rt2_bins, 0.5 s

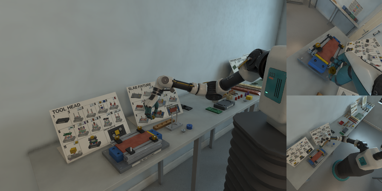R 480 -425 143, 0 -1 -100, 75 66 -1, 20, tips 15 28 124, 23 64 125, 6 61 125, -10 43 56, -22 42 51. Base. Camera 535 602 664, 0 -94 -35, -100 2 -4

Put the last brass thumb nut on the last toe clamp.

0 128 128 128 128 128 128 243 128 128 128 128 128 128 128 128 128 128 128 128 128 128 128 142 169 148
